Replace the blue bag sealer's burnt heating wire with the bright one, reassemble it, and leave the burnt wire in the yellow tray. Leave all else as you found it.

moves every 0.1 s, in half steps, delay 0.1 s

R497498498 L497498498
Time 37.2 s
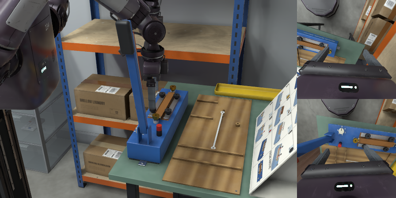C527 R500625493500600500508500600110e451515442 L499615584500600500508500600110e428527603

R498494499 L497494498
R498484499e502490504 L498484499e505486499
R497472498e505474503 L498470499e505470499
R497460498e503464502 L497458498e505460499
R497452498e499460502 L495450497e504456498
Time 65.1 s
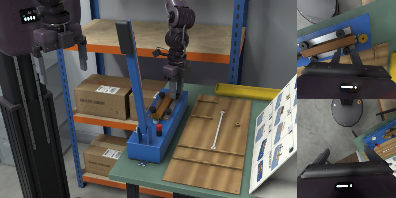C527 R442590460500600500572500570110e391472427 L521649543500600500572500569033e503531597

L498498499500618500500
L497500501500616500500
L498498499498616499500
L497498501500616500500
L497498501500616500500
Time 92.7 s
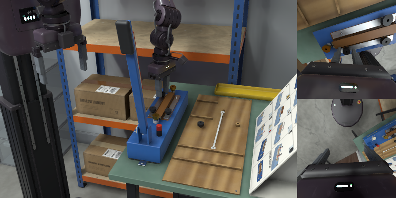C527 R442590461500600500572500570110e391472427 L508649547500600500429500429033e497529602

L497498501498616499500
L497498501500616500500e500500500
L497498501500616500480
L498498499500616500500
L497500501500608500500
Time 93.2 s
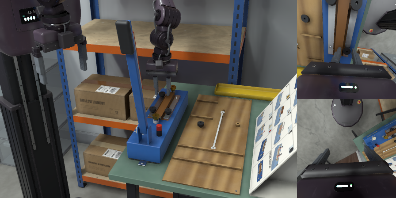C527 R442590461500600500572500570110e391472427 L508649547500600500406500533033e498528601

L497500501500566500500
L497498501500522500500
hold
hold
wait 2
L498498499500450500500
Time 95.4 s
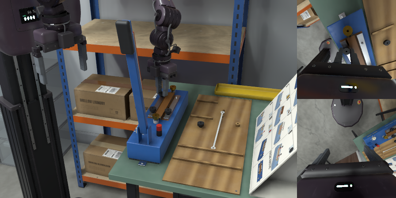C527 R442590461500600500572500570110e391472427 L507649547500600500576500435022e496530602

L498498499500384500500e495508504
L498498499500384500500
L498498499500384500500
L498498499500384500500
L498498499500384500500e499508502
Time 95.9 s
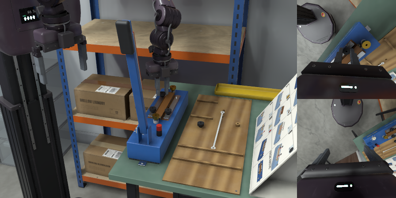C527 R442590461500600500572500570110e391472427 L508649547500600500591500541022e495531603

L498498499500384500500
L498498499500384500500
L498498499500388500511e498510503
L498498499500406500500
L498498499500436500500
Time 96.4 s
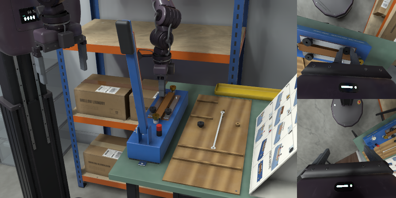C527 R442590461500600500572500570110e391472427 L508649547500600500506500600022e494532604

L498498499500490500500
L496498500500542500500
L495498501500582500500
L496498502500608500500
L497498501501614498500e504498498
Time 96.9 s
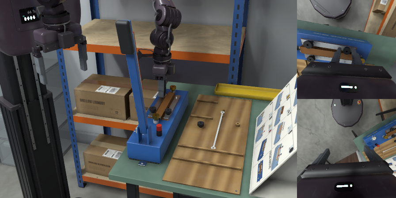C527 R442590460500600500572500570110e391472427 L508649547499600500533500594033e494532604

L498500499501616498500
L498498499500616500500
L497498501500616500500e504498498
L497498501500616500500
L497498501500616500500
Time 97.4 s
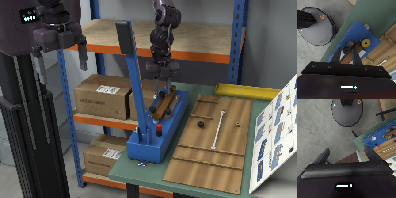C527 R442590460500600500572500570110e391472427 L508649547500600500599500512033e495531603

L497500501500618500500
L498498499500618500500e503502499
L497498501500616500500
L497498501498614499500
L496498500500616500500
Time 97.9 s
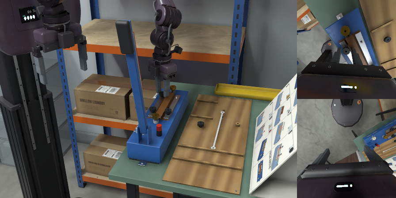C527 R442590460500600500572500570110e391472427 L508649547499600500553500415033e496530602

L497498501501616498500
L498500499498616499500e500500500
L498498499500616500500
L497498501500616500500
L497498501500616500500
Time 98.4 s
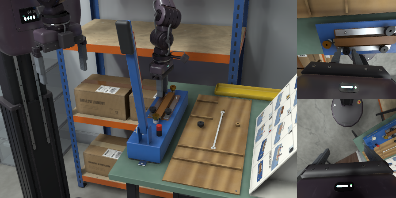C527 R442590461500600500572500570110e391472427 L508649547500600500447500415033e497529602

L497498501500616500500e500500500
L496498500500616500500
L498498499498616499500
L497498501500616500480
L497500501500616500500
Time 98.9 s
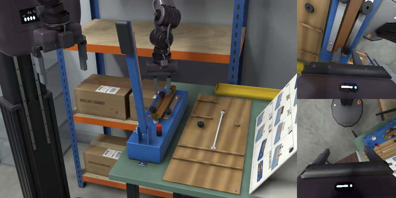C527 R442590460500600500572500570110e390472427 L508649547500600500401500511033e497528601

L498500499500608500500e504504498
L497498501500566500500
L497498501500522500500
hold
hold
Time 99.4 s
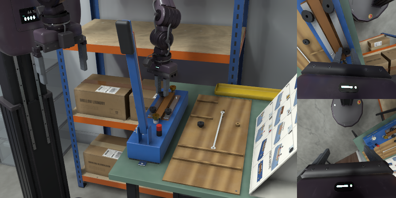C527 R442590461500600500572500570110e391472427 L507649547500600500427500568023e498528601

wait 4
L500500500
hold
hold
L500500500500450500500
L500500500500400500500
L500500500500384500500
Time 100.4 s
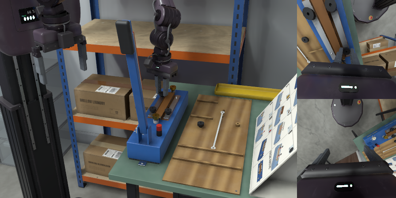C527 R442590460500600500572500570110e391472427 L507649547500600500417500555022e498528601

L500500500501382498500e499506502
L500500500501382498500
L500500500500384500500
L500500500501384498500e494506506
L500500500501382498500
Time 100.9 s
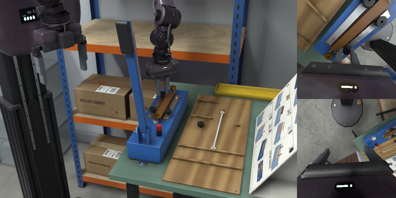C527 R442590461500600500572500570110e391472427 L508649547499600500414499450022e498528601

L500500500501382498500
L498500499501384498500
L498500499501382498500
L498500499500382500500e499508502
L498500499500384500500
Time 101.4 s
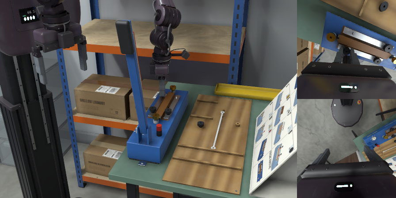C527 R442590461500600500572500570110e391472427 L508649547500600500508500400022e497529602

L498500499500384500500
L498500499500382500500
L498500499501382498500e495508504
L498500499500382500500
L499500497500382500500
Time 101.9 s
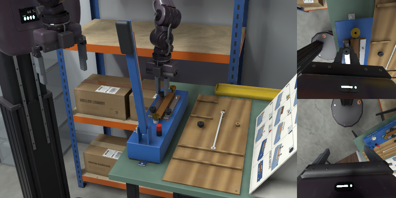C527 R442590460500600500572500570110e391472427 L508649547500600500593500464022e496530603

L499500497500384500500
L499500497500384500500e496504502
L499500497501382498500
L501500498501382498500
L501500498499384497500e495506504
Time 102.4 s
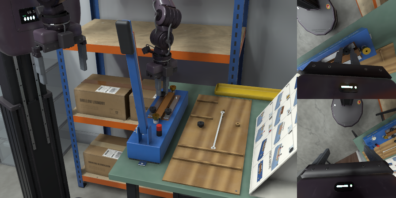C527 R442590461500600500572500570110e391472427 L507649547499600500573500569022e495532603

L501500498499386497511
L501500498500406500500
L500500500500434500500
L497500501501488498500
L496498500501544498500e500502500
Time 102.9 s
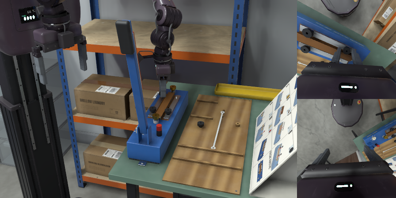C527 R442590460500600500572500570110e391472427 L508649547499600500489500599033e494532604

L496496500500584500500
L496498500500606500500
L497498501500614500500
L497498501500616500500e503502499
L498500499500616500500
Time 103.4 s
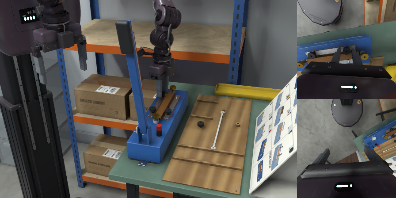C527 R442590461500600500572500570110e391472427 L508649547500600500562500578033e495531603

L498500499500616500500
L497498501500616500500
L497498501500616500500
L497498501500616500500e499502502
L497498501500616500500
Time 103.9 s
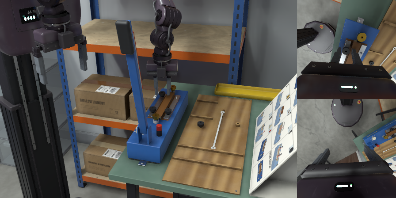C527 R442590460500600500572500570110e391472427 L508649547500600500598500478033e496530602

L497498501500616500500
L497500501500616500500
L498498499498616499500
L498498499500616500500
L497498501500616500500e500500500
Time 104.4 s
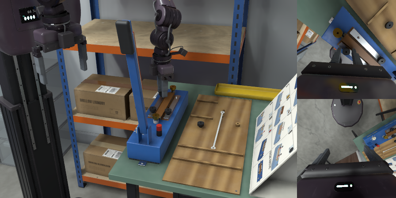C527 R442590460500600500572500570110e391472427 L508649547500600500523500403033e497529602

L497498501500616500500
L497498501498616499500
L496498500500616500500
L498498499500616500500
L498500499500616500500e504502498
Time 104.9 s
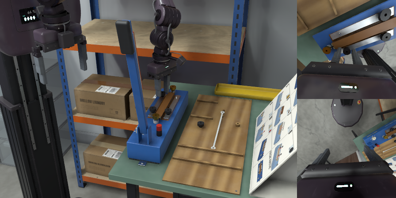C527 R442590461500600500572500570110e391472427 L508649547500600500422500437033e497528601

L497500501500616500500
L497498501500616500480
L497498501500616500500
L498498499500608500500e499502502
L497498501500566500500
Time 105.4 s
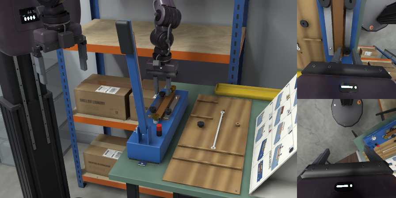C527 R442590461500600500572500570110e391472427 L508649547500600500410500543033e498527600

hold
hold
hold
hold
hold
L500498500498450499500
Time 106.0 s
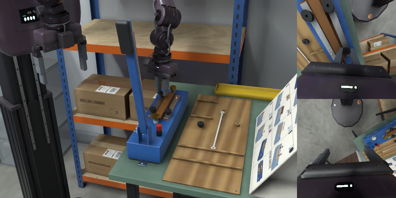C527 R442590460500600500572500570110e391472427 L508649547499600500426499568023e498528601

L500498500498402499500
L500498500501386498500
L500498500501386498500
L500498500501386498500
L500498500501386498500e494508506
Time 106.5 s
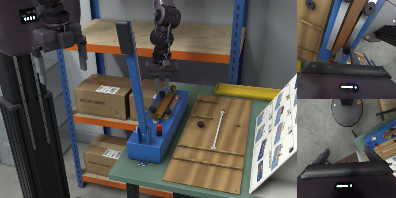C527 R442590460500600500572500570110e391472427 L507649547499600500401499483023e498528601

L500498500501388498500
L500498500501388498500
L500498500501388498500
L500498500501388498500
L500498500501388498500e495506504
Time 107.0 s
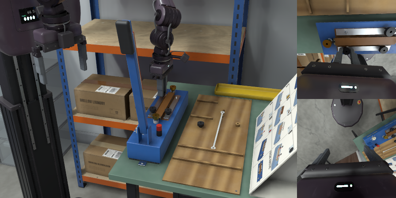C527 R442590461500600500572500570110e391472427 L508649547499600500469500405023e497529602

L500498500501388498500
L500498500501388498500
L500498500501388498500
L500498500500388500500
L500498500500386500500e499508502
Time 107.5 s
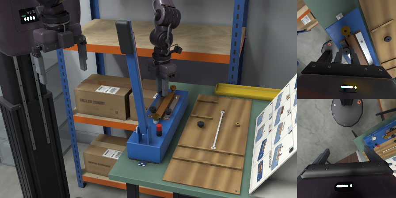C527 R442590460500600500572500570110e391472427 L508649547500600500570500428023e496530602

L498498499500386500500
L498498499500388500500
L498498499500388500500e495510504
L498498499500388500500
L498498499500388500500
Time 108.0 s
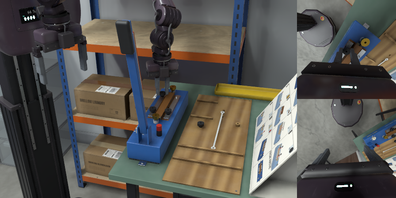C527 R442590460500600500572500570110e391472427 L508649547499600500596501529023e495531603

L498498499501388498500
L498498499501388498500
L498496499500388500500e495508504
L498496499498386499500
L498494499498394499500
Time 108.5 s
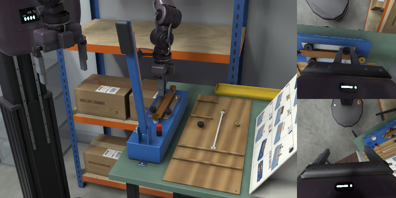C527 R442590460500600500572500570110e391472427 L508648547499600500519500598023e494532604

L498496499500434500500
hold
hold
hold
L497480501498518499500
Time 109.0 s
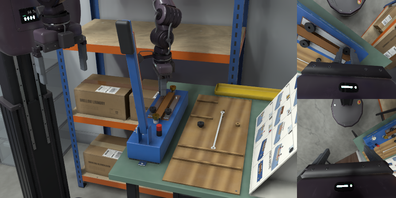C527 R442590460500600500572500570110e391472427 L508648547499600500479500598023e494532604

L501464498498542499500e479496513
L509466489500572500500e496502502
L520474477501596498500e520508489
L532486465503606499500
L540496456502610501500
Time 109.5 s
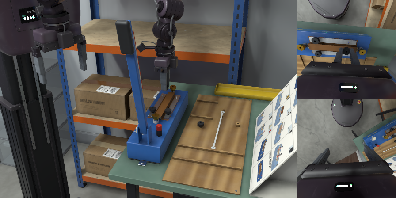C527 R442590461500600500572500570110e391472427 L511641543500600500540500591023e493532605

L542498452500612500500
L541498454500610500500
L540498456500610500500
L540498456500610500500
L540500456499610497500
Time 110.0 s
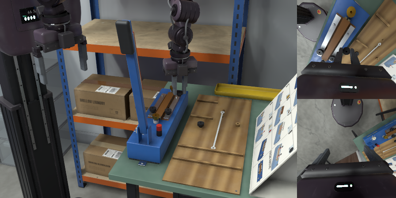C527 R442590460500600500572500570110e391472427 L524641530499600500600501508023e506536594

L537506459499610497500
L530516469500610500500
L520528477500610500500
L510544487498610499500
L502554497499610497500e518510473
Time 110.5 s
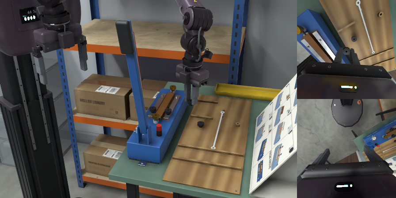C527 R442590460500600500572500570110e391472427 L533646521499600500555500417023e515541584

L498556499499608497500
L498552499498600499500
L495548501500570500500
L497536501500540500500
L497530501500518500500
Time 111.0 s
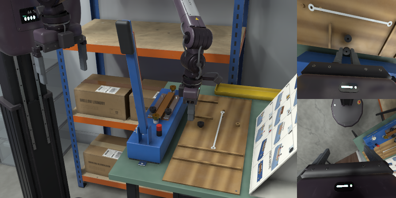C527 R442590460500600500572500570110e391472427 L533661521500600500474500403023e518544578

L497526501
L497514501
L497504501500500500511
hold
hold
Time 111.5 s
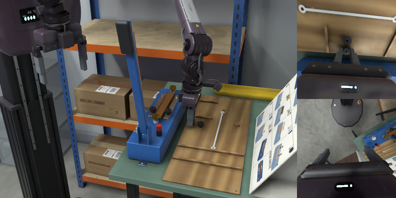C527 R442590460500600500572500570110e391472427 L533666521500600500469500405023e519546575

hold
hold
hold
hold
hold
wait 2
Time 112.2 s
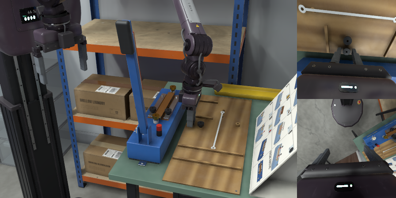C527 R442590460500600500572500570110e391472427 L533666521500600500469500405034e519547575

hold
L497498501
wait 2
L496476500500510500500
L496452500500524500500
L498432499500556500500
L496418500500586500500
L488418500500600500500
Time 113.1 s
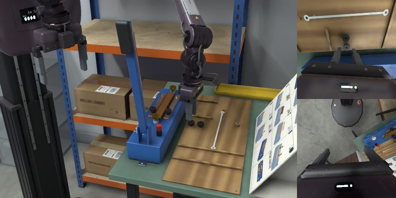C527 R442590460500600500572500570110e391472427 L533657521500600500449500414034e518543579

L477430500500604500500
L455452497500602500500
L434472494500602500500
L418488494500604500500
L410496492500604500500
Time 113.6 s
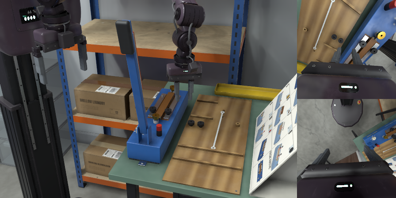C527 R442590461500600500572500570110e391472427 L523641520500600500400500495034e513539586

L407498492500602500500
L412502493500600500500
L434520494500596500500e517508475
L458536496500586500500e518508473
L480536498500556500500
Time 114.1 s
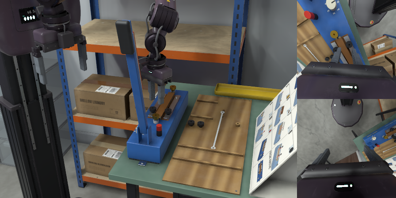C527 R442590460500600500572500570110e391472427 L501643519500600500441500580034e515541584

L490530501502526501479
L497516501500510500500
L497504501
hold
hold
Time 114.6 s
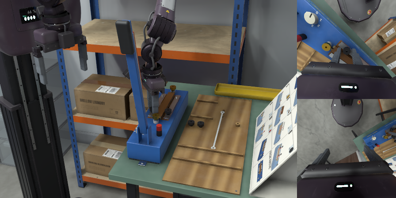C527 R442590460500600500572500570110e391472427 L499649518500600500465500594034e517542580

hold
hold
hold
L498498499500450500500
L498498499500400500500
L498498499500384500500
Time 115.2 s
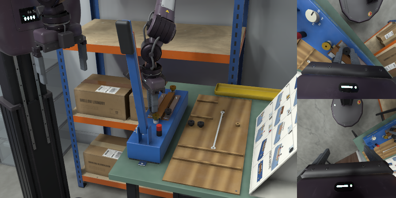C527 R442590461500600500572500570110e391472427 L498649518500600500451500587024e517543580

L498498499500384500500
L498498499500384500500
L498498499500384500500
L498498499500384500500
L498498499500384500500e502498492
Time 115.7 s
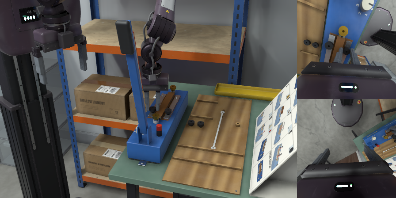C527 R442590461500600500572500570110e391472427 L498649518500600500400500494024e516543581

L498498499500384500500
L498498499500384500500
L498498499500384500500
L498498499501384498500
L498498499501384498500
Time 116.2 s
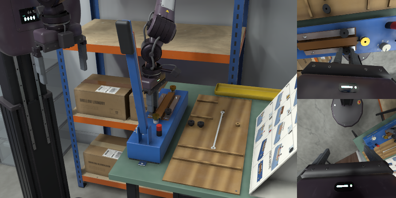C527 R442590461500600500572500570110e391472427 L498649518500600500462500408024e517543581

L498498499500384500500
L498498499500384500500
L498498499500384500500
L498498499500384500500e502498497
L498498499500384500500
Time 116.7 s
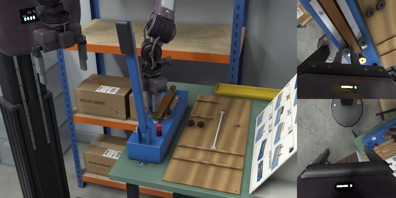C527 R442590460500600500572500570110e391472427 L498649518500600500566500425024e516544582

L498498499500384500500
L498498499500384500500
L498498499500384500500
L498498499500382500500
L498498499500384500500
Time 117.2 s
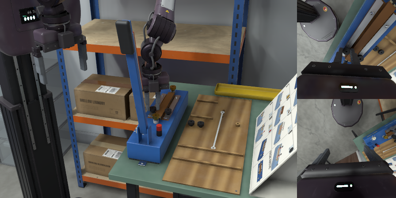C527 R442590460500600500572500570110e391472427 L498649518500600500596500527024e516544582

L498498499500388500510e502498492
L498498499500406500500
L498498499500436500500
L498498499500490500500
L495500501500544500500
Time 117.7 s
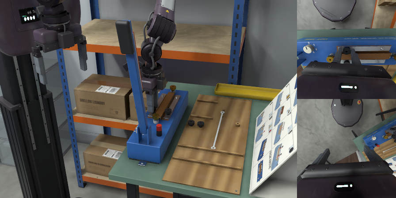C527 R442590460500600500572500570110e391472427 L499649518500600500536500593033e516544581

L495500501500582500500
L497498501500606500500
L497498501500616500500
L497498501500616500500
L497498501500616500500
